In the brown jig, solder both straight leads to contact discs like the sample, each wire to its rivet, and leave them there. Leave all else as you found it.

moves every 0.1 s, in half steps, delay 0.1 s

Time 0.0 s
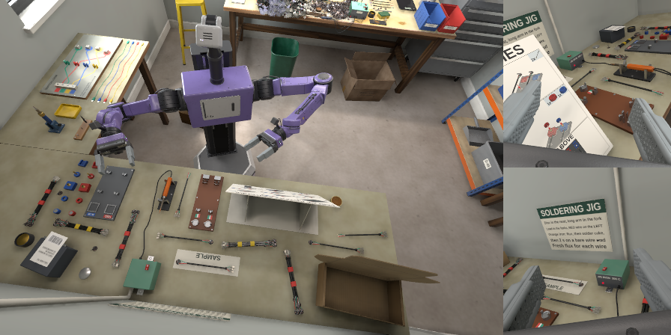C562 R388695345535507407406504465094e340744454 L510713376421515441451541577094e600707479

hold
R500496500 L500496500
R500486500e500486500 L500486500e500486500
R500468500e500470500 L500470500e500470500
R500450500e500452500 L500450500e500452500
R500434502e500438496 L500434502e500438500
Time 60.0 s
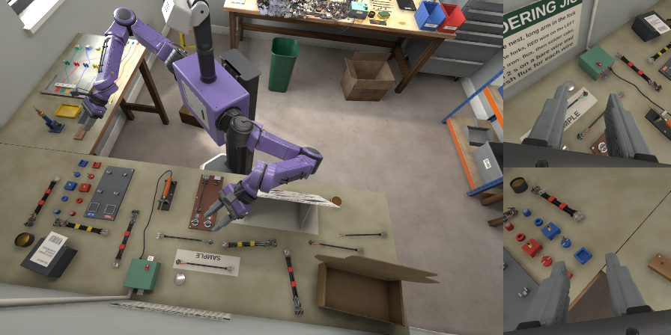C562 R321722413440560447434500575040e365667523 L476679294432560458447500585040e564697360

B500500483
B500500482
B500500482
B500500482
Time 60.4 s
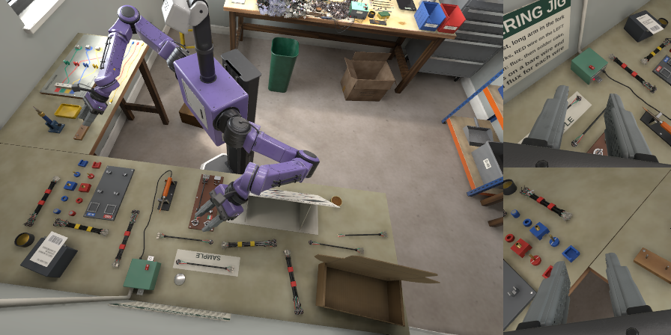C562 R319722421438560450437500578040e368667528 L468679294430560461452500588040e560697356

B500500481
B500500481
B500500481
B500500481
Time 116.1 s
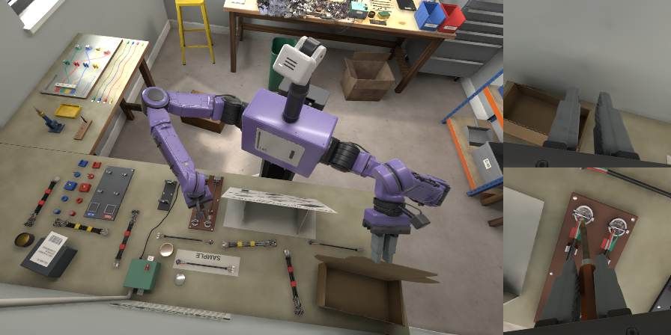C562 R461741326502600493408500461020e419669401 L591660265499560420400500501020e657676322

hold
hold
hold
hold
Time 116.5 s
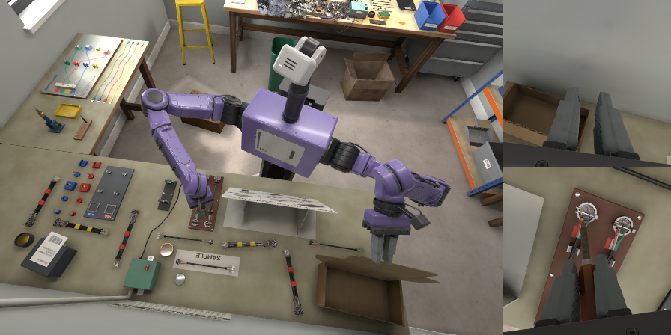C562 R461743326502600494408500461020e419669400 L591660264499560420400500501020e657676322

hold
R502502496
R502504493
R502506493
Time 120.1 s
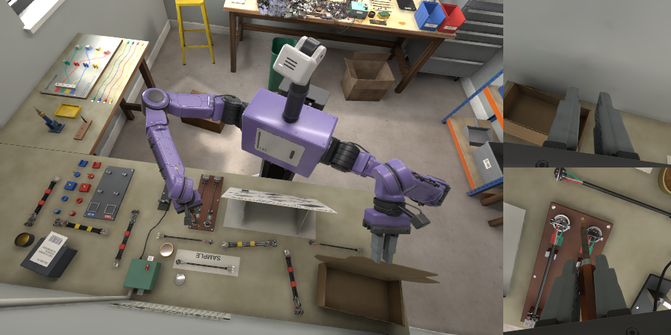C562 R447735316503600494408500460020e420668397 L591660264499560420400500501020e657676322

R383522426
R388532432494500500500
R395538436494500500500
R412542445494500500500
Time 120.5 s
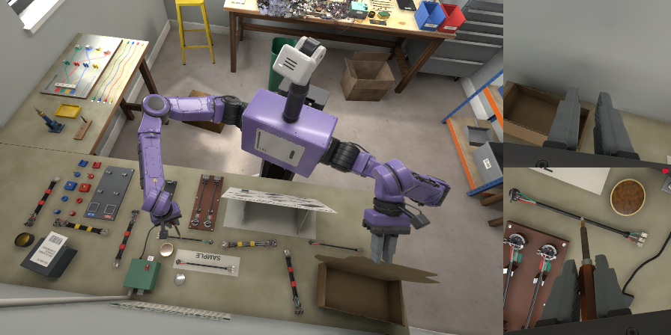C562 R430738305504600493408501460020e421671391 L591660265499560420400500501020e657676322

R432542459494500500500
R454540474
R475534485
R488524492
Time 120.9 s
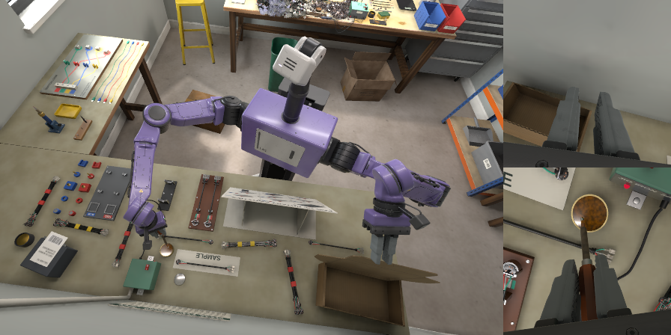C562 R420744299505599490408500460020e422675386 L590660264499560420400500501020e657676322

hold
hold
hold
hold
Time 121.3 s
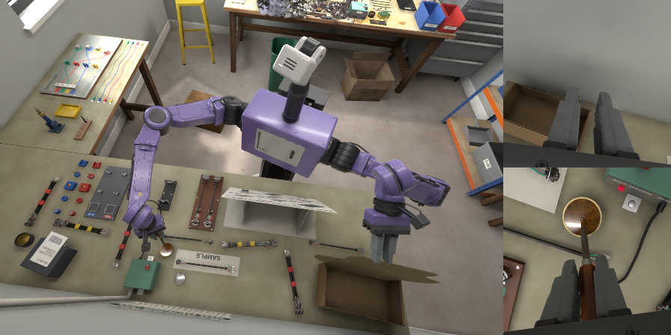C562 R419747298504599490408500460020e422676386 L591660264499560420400500501020e657676322

hold
hold
R502490496500500500500
R506478489499500499500
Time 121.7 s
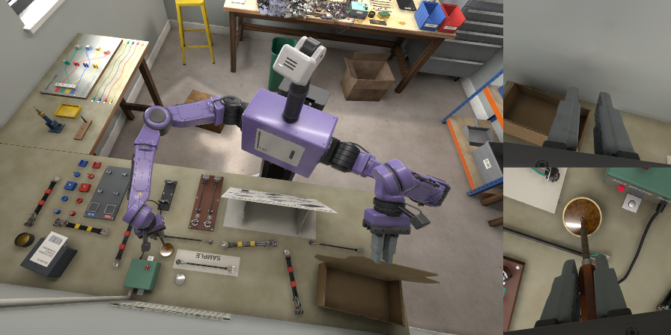C562 R419747298504599490408500460020e422676386 L591660264499560420400500501020e657676322

R518474470494500497500
R532478449487500495500
R548492426483500494500
R558506409479500492500
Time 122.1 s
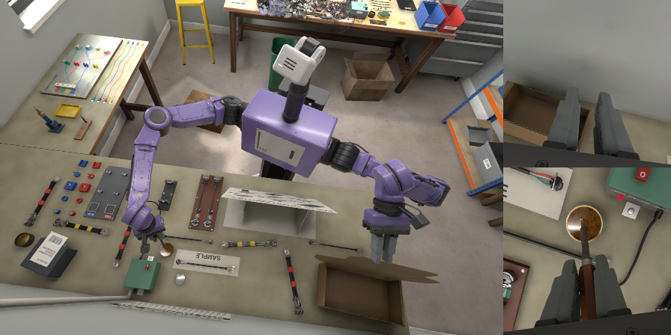C562 R422744294506599487408500460020e424675383 L590660265499560420400500501020e657676322

R562516402478500491500
R559520405478500491500
R550524421481500491500
R536528442483500494500
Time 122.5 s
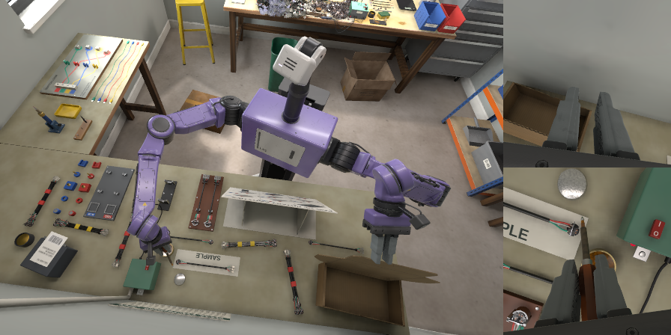C562 R430746279510597477408500460020e428679374 L591660264499560420400500501020e657676322

R524530464
R512528481
R505520490
R502512496
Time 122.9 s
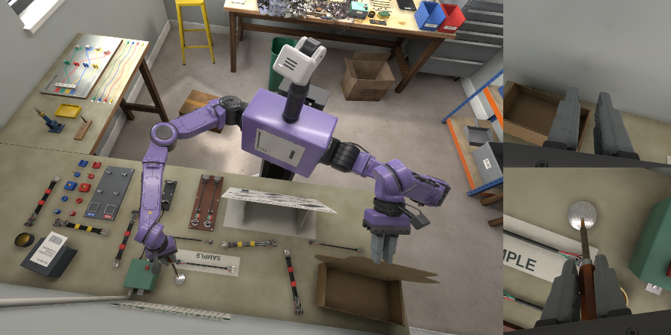C562 R434750273512595471408500460020e429683372 L591660264499560420400500501020e657676322

hold
R501502501
hold
hold
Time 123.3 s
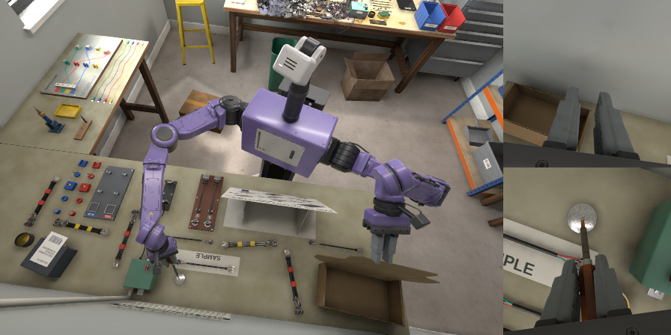C562 R434751273512595470408500461020e429683372 L591660265499560420400500501020e657676322

hold
hold
hold
hold
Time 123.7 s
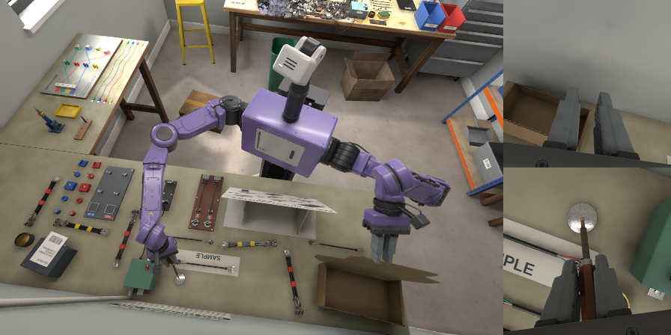C562 R434751273512595470408500461020e429683372 L591660264499560420400500501020e657676322

hold
hold
hold
R501484501
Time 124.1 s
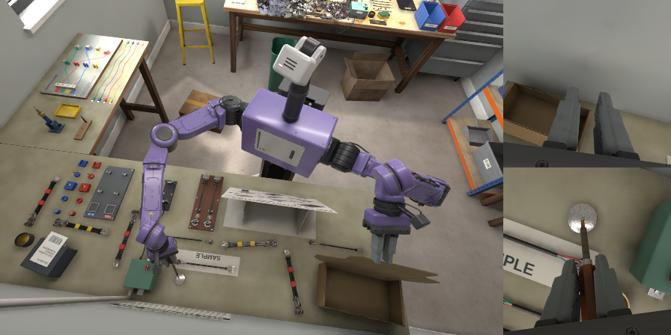C562 R434751273512595470408500461020e429683372 L591660264499560420400500501020e657676322

R504468507503500500500
R515450525508500503500
R526440549513500505500
R542440578521500508500
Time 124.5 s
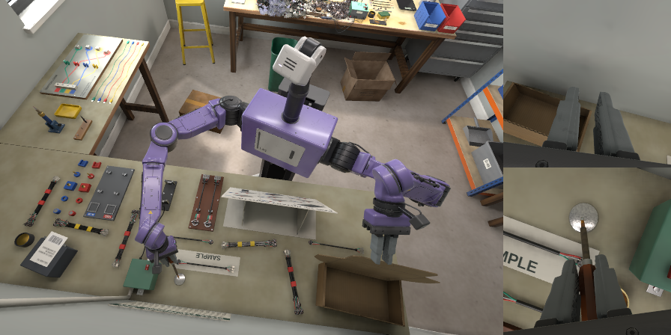C562 R435747275512595472408500460020e428679374 L590660264499561420400500501020e657676322

R556444603526500511500
R564450617531500513500
R568456625529500511500
R565470627525500510500
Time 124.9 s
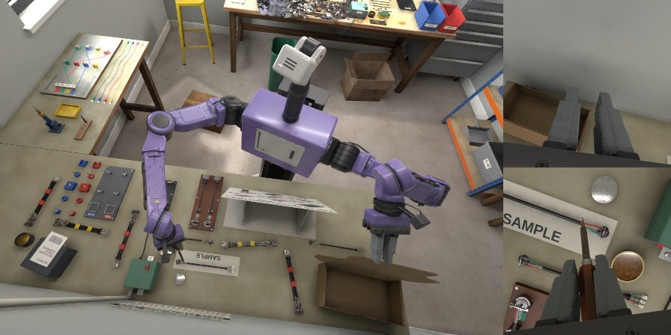C562 R443738289507598484408500461020e426670381 L591660264499560420400500501020e657676322

R563482627518500508500
R558498628
R556506626507500502500
R550512622
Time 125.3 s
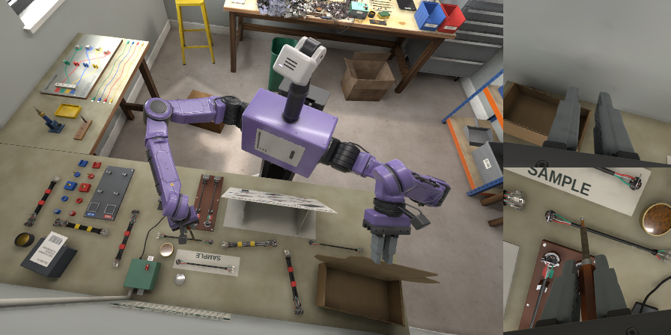C562 R452736307502600492408499461020e422666391 L591660264499561420400500501020e657676322

R545514614
R536520592
R527526568
R518532540503500500500
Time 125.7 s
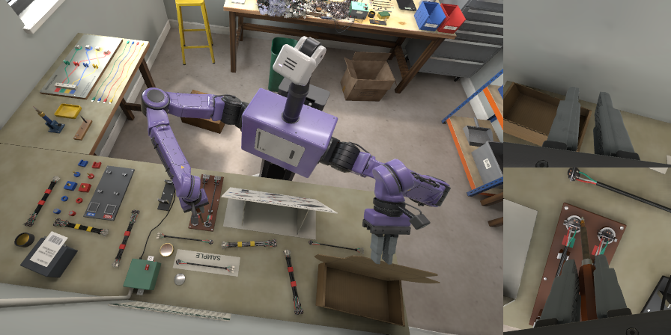C562 R459738324503600493408500461020e419668401 L591660265499560420400500501020e657676322

R511532517
hold
R503514500
hold
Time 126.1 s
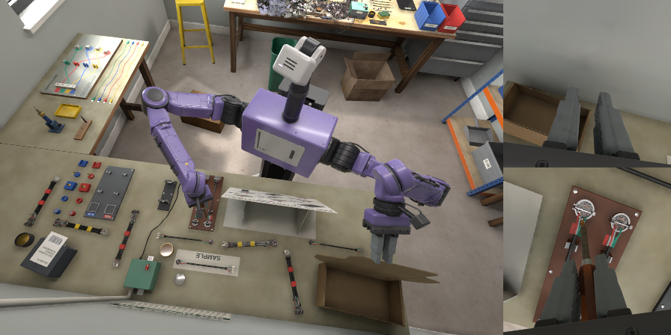C562 R460742327503600494408500461020e419669401 L591660264499561420400500501020e657676322

hold
hold
hold
R500498500
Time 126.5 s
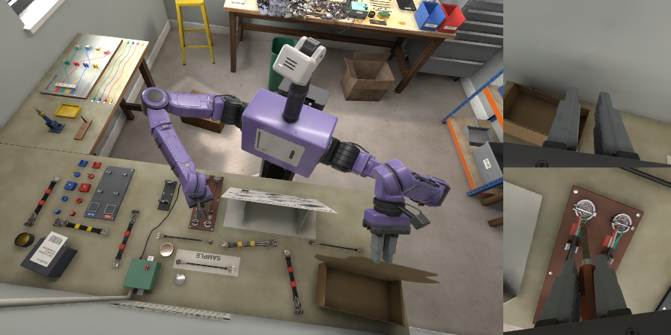C562 R460743327503600494408500461020e419669401 L591660264499560420400500501020e657676322

hold
R500500497
R500504494
R500508494
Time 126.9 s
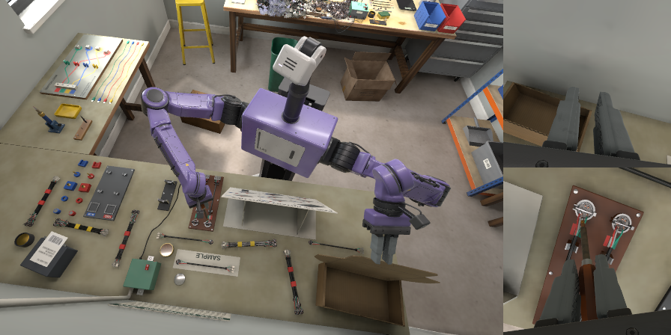C562 R460743327503600494408500461020e419669401 L591660264499560420400500501020e657676322

R502508496
R501506499
hold
hold
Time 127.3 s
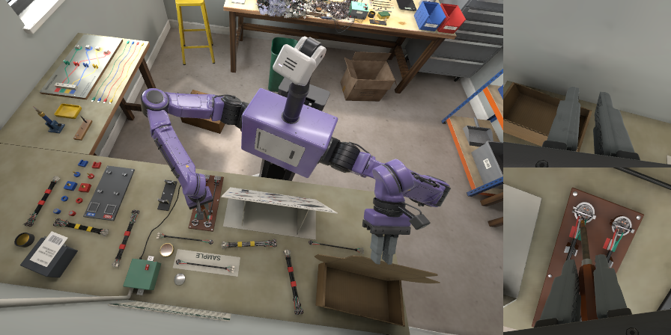C562 R460744326503600494408500461020e419669400 L591660264499560420400500501020e657676322

hold
hold
hold
hold
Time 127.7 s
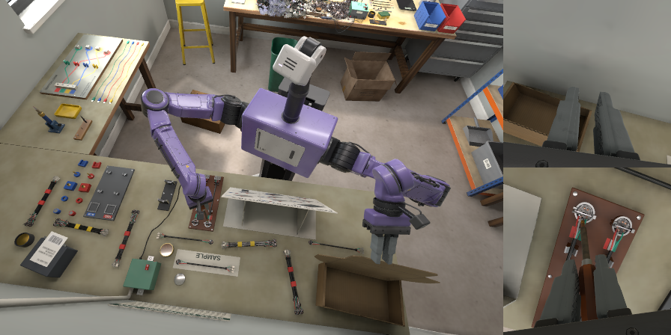C562 R460744326503600494408500461020e419669400 L591660264499560420400500501020e657676322

hold
R500500500
hold
R500502500
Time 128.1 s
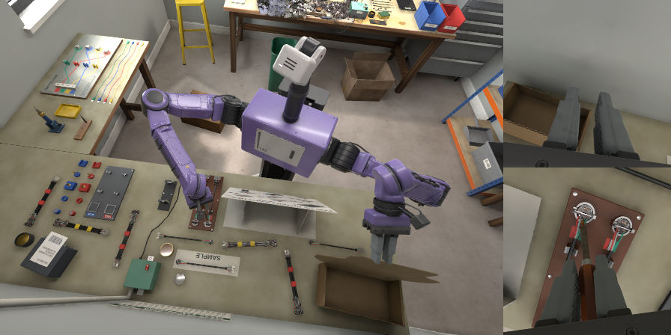C562 R460744326503600494408500461020e419669400 L591660264499560420400500501020e657676322

hold
hold
hold
hold
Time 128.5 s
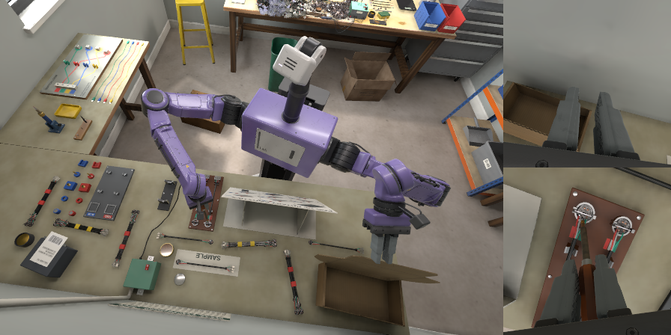C562 R460744326503600494408500461020e419669400 L591660265499560420400500501020e657676322

hold
hold
hold
hold
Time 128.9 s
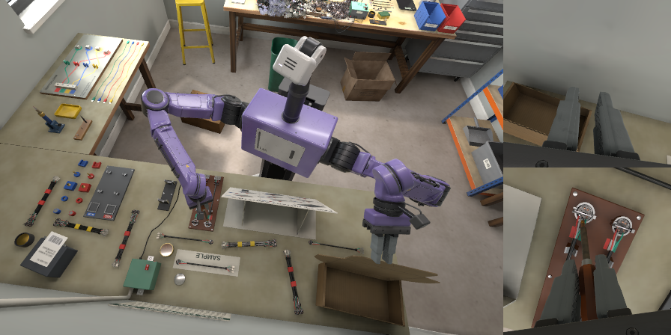C562 R460744326503600494408500461020e419669400 L591660265499560420400500501020e657676322

hold
hold
hold
hold
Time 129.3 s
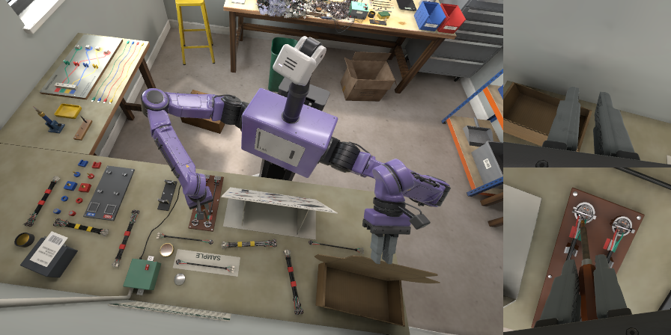C562 R460744326503600494408500461020e419669400 L591660265499560420400500501020e657676322

hold
hold
hold
hold
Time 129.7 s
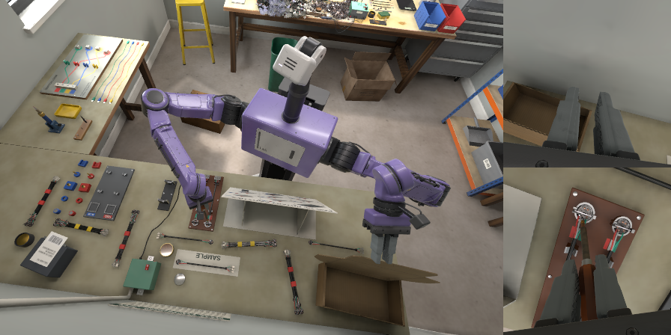C562 R460744326503600494408500461020e419669400 L591660265499560420400500501020e657676322

hold
hold
hold
R499488501
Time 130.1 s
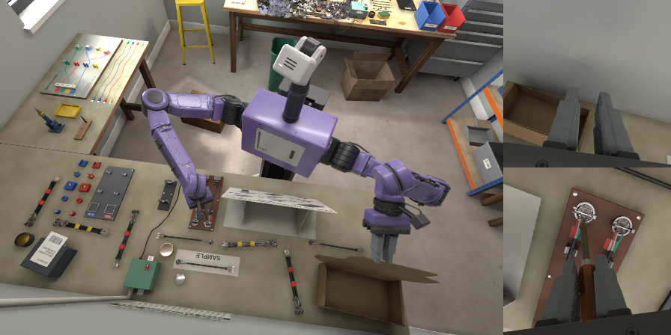C562 R460744326503600494408500461020e419669400 L591660265499560420400500501020e657676322

R497474500
R483458491
R466448477
R437452455
